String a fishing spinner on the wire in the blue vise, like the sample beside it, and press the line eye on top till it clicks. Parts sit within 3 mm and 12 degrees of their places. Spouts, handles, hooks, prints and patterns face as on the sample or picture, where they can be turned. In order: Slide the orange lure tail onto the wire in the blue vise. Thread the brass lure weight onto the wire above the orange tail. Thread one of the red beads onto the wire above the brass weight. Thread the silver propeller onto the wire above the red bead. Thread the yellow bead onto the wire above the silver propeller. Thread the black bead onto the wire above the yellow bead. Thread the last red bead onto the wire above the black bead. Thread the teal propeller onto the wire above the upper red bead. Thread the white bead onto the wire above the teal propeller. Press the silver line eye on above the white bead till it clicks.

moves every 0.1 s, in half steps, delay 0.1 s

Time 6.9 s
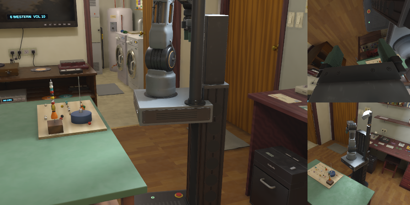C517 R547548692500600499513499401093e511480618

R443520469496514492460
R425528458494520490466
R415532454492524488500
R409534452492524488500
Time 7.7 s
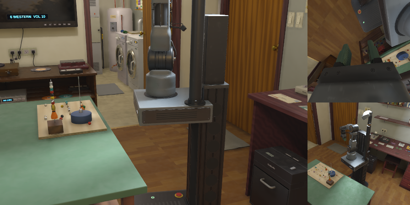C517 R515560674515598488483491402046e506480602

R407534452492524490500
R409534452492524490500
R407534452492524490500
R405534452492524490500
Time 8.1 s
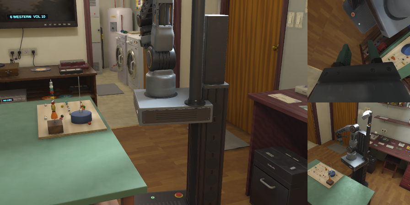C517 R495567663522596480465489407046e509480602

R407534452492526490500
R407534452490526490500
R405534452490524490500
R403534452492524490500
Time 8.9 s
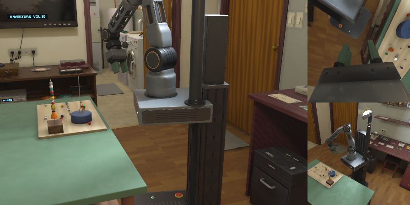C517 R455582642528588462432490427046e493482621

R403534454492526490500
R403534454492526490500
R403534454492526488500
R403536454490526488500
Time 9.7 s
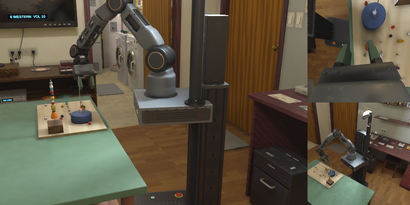C517 R416597622527577443410500457046e461498629

R464544485494514498500
R480536494496510500500
R492520498
R498506502498502502500
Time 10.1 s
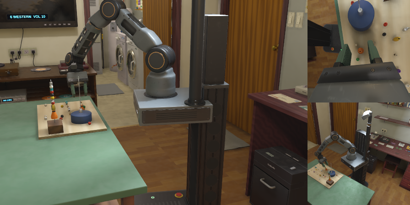C517 R410605619524574438406501465046e453505630

hold
hold
R500500500
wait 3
R500506500500500500481
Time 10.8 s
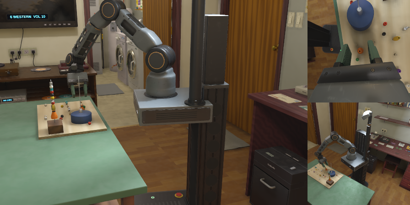C517 R410605619523574437406500466046e452506631

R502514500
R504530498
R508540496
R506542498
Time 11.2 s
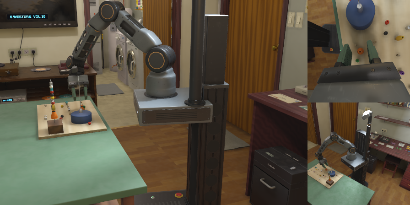C517 R411609619523574437406500466038e451507631

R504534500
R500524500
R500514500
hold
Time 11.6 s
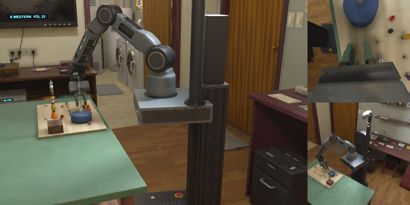C517 R411616619523574437406500466027e448511632

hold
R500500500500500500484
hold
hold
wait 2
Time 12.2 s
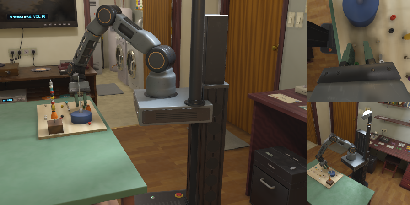C517 R411616619523574437406500466023e448512633

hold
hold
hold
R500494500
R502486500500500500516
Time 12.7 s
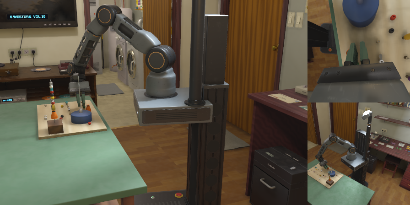C517 R411616619523574437406500466011e448512633

R508470502
R518458504
R530464507
R538478507
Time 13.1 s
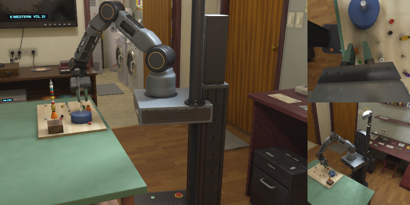C517 R414610620523574437406500466027e451507632

R530490505
R516496502
hold
hold
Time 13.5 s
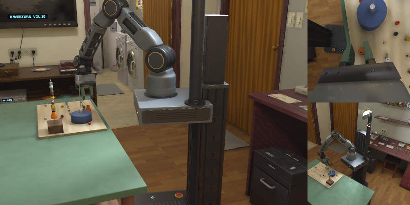C517 R419607621523574437406500466027e455503632

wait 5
R500504500
R500510500
R498522500
R498530500
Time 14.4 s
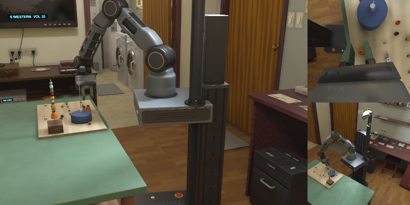C517 R419609621523574437406500466027e455504632

R500532500
R500528500
R500520500
R500510500
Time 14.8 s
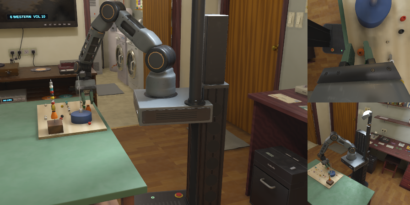C517 R419615621523574437406500466027e452508634

R500504500
hold
R500500500502500500484
hold
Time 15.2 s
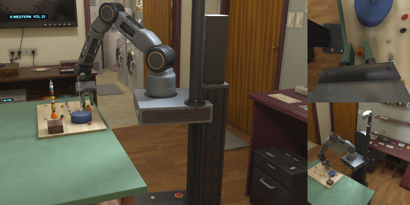C517 R419616621523574437406500466027e451509634

R500500500500500500500
hold
hold
hold
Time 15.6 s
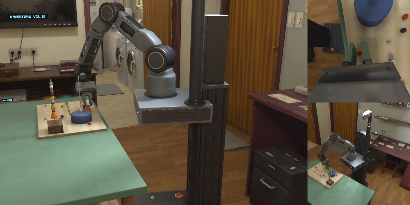C517 R419616621523574437406500466015e451509634

hold
hold
R500500500500500500496
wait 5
R500494500
R500486500
R500466500
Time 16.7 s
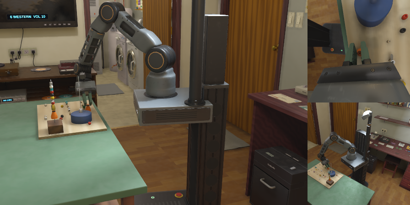C517 R419616621523574437406500466014e451508634

R500446498
R498426486
R497412474
R495404466
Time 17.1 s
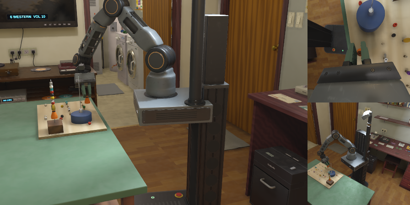C517 R419603619523575437406500466014e456502631

R495404462
R493404460
R491404458
R491406458
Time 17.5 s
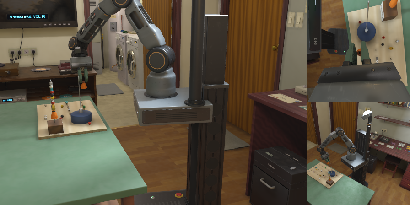C517 R417582611523575438406500466014e467492623

R493408460
R493420456
R491438452
R491470452
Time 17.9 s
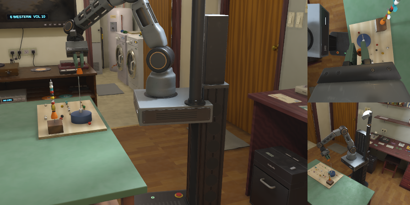C517 R416563601523575438406500466014e477486617

R491496456
R495508470
R496506486
R498502496
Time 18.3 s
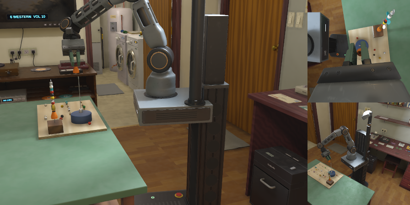C517 R414562593523574437406500465014e477485614

hold
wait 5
R502502498
R506502494
R510504488
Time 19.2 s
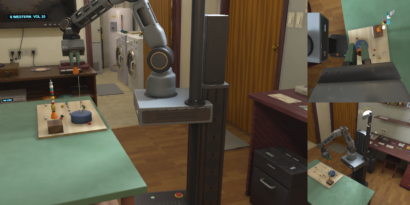C517 R414562593523574437406500466014e477486614

R512506484
R512506482
R512506484
R508504492
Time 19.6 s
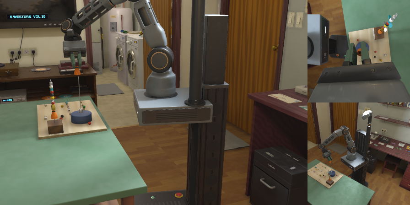C517 R417563590523574437406500466014e479485613

R502504498
hold
hold
hold
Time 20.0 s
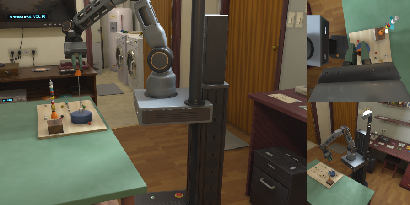C517 R418564589523574437406500466014e479485612

R500502500
R500506500
R500510500
R500510500
R500506500
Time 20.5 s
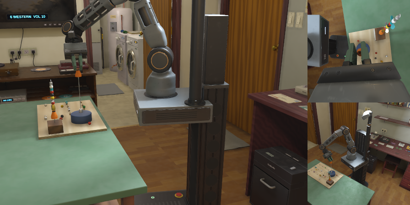C517 R418565588523574437406500466014e479485612

hold
hold
R500506500
R500516500
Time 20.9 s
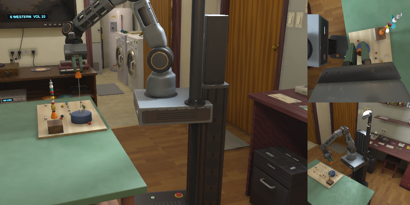C517 R418566588523574437406500466014e478485612

R500532500
R500548500
R500560500
R500566500
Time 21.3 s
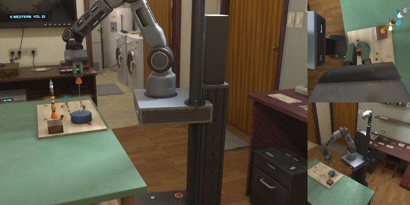C517 R418575588523574437406500466014e475486613

R500566500
R500566500
R500566500
R498566500
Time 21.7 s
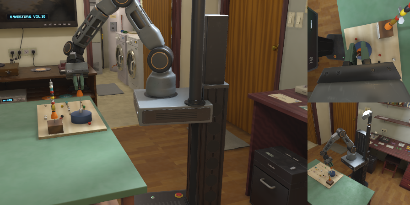C517 R418589588523574437406500465014e467491614

R498560500
R500548500
R500532500
R500516500500502502513
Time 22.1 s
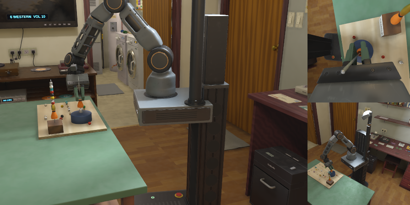C517 R418601588523574437406500466014e459496615

R500506500
R500500500500500500500
hold
hold
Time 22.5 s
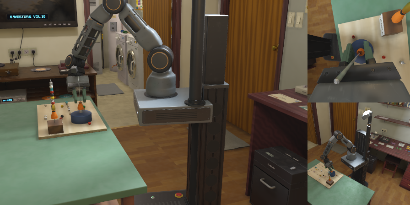C517 R418602588523574437406500466027e457497615

hold
R498498506
R496496514
R487488532
R475482547
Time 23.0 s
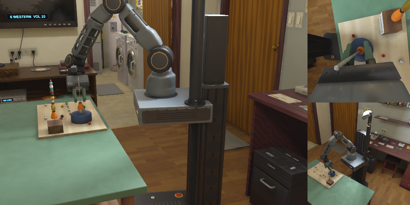C517 R417602590523574437406500466027e457497615

R451484555
R427490548
R409502530
R404512512
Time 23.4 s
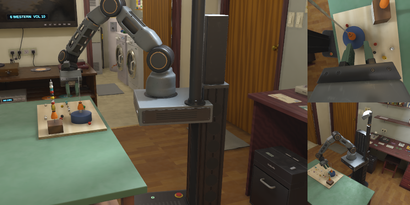C517 R405599601523574437406500466027e454501620

R404518502
R412522500
R438532501
R466538499
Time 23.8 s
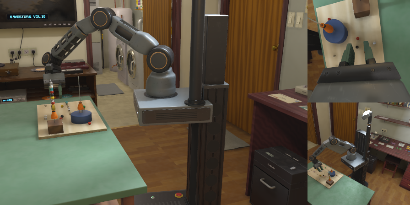C517 R385603602523574437406500466027e443514621

R486530498
R496516498
hold
hold
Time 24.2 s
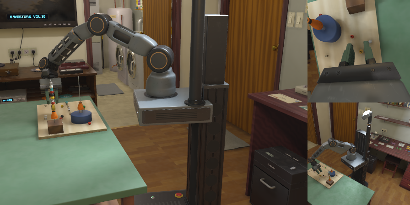C517 R382608602523574437406500466027e439521622

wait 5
R500506500
R500512500
R500522500
R500530500
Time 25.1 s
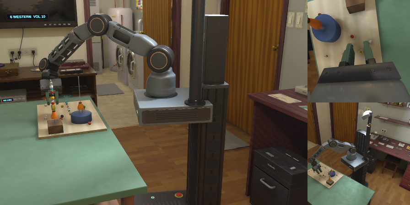C517 R382609602523574437406500466027e438522622

R500534500
R500534500
R500530500
R500526500
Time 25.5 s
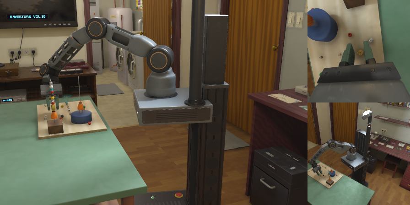C517 R382616602523574437406500466027e436526622

R500518500
R500510500
hold
hold
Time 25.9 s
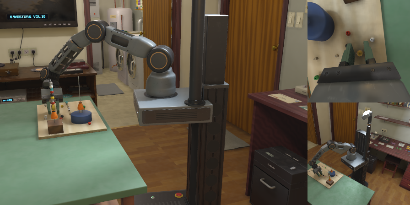C517 R382620602523574437406500466027e435529622

R500500500500500500485
hold
hold
hold
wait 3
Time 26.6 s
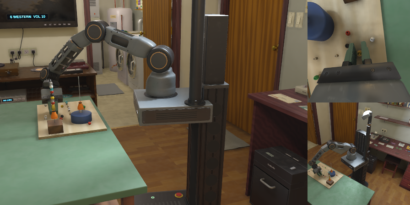C517 R382620602523574437406500466016e435529622

hold
R500494500
R500486500
R500464500
R504444498
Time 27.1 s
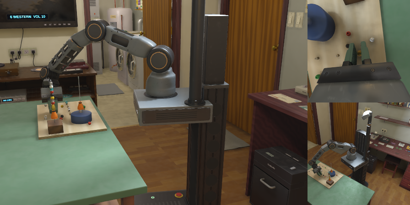C517 R382618602523574437406500466015e436528622

R520426492
R538414485
R548408481
R554410479
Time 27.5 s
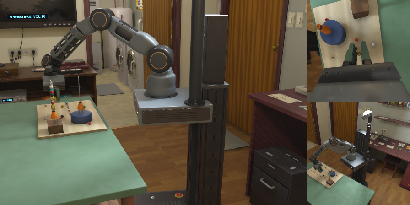C517 R388602599522574437406499466015e442515621

R556412479
R556412479
R554412479
R556414479
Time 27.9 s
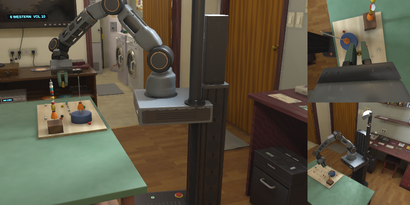C517 R400583595522575437406499466015e456499617

R559426477
R559444477
R552472479
R544498483
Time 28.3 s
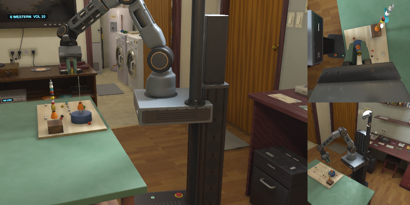C517 R412568590522575437406499466015e472488614

R530508489
R514506494
R504502498
hold
